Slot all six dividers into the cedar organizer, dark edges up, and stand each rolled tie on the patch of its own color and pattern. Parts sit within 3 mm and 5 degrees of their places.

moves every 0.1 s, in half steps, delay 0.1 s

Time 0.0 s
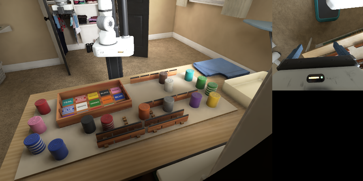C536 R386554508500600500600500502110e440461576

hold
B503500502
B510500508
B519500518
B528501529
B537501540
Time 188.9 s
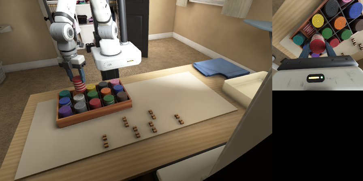C536 R424594407501600500598499478053e441471471

R453562552
R473586529
R491594509
R499582502
R502560501500500500500
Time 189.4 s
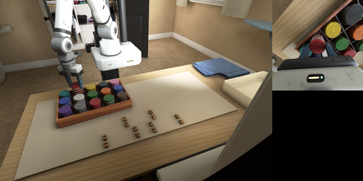C536 R415613415501600501598499478053e433475465

R500534500
R500518500
hold
hold
hold
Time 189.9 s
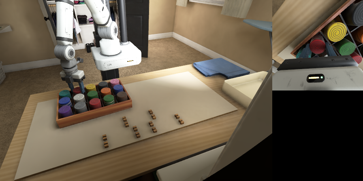C536 R416619416501600501598499478053e431480459

hold
hold
R500502500501500498515
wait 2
R500494500
R500478500
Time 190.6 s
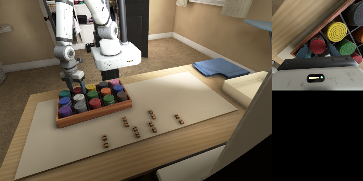C536 R416619416502600501598499478068e431480459

R500458500
R500432500
R500412500
R500402500
R500404500
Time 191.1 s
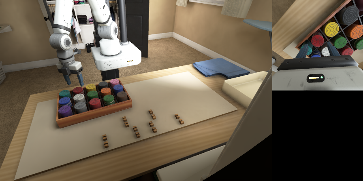C536 R416604415502600501598499478068e434474468

R500422500
R498444499
R500472500
hold
hold
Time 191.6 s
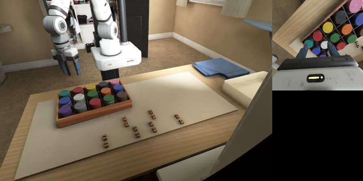C536 R416589416502600501597499478068e438468480

hold
hold
hold
hold
hold
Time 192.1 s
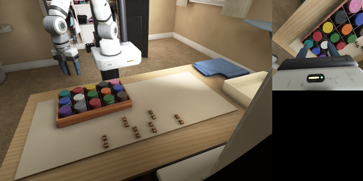C536 R416589416502600501598499478068e438468480

hold
hold
